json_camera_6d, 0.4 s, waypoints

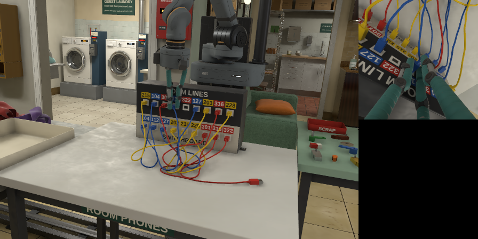R -24 -53 1114, -5 93 36, -49 29 -82, 18. Base. Camera 396, 5 -96 -26
{"arm": {"position": [-0.024, -0.053, 1.114], "rotation": [0.872, 0.218, -0.438, -0.486, 0.289, -0.825], "gripper": 0.018}, "base": [0.000, 0.000, 0.000]}

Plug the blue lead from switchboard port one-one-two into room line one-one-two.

{"arm": {"position": [-0.024, -0.053, 1.114], "rotation": [0.872, 0.218, -0.438, -0.486, 0.289, -0.825], "gripper": 0.028}, "base": [0.000, 0.000, 0.000]}
